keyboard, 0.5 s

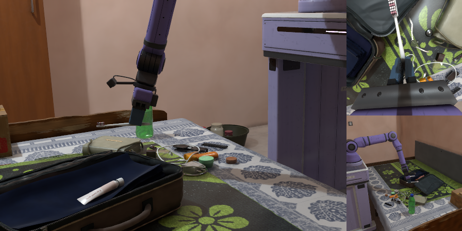R -129 344 1390, -30 95 -8, -11 5 99, 9. Camera 511, -1 23 97, 100 4 0

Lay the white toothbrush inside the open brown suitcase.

> a22 f1 s115 q14 x9
